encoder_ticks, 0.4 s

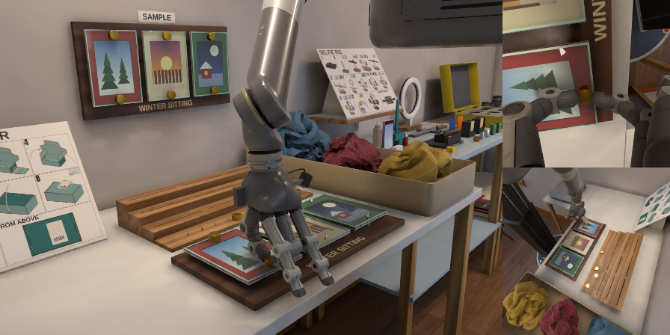R joints 35 80 35 128 73 -47 138, 349 51 41, -6 3 -100, -89 45 6, 18, tips 0 -23 157, 30 112 167, 0 19 158, -30 114 165. Torso joints 985. Camera 16 666 401, 50 -83 -25, -86 -51 -3
2449,2963,2441,3505,2880,1518,3622,18,0,-23,157,30,112,167,0,19,158,-30,114,165,985

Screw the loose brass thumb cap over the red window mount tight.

2458,2969,2443,3505,2873,1514,3663,3,0,-9,150,30,108,170,0,-2,147,-30,103,173,985
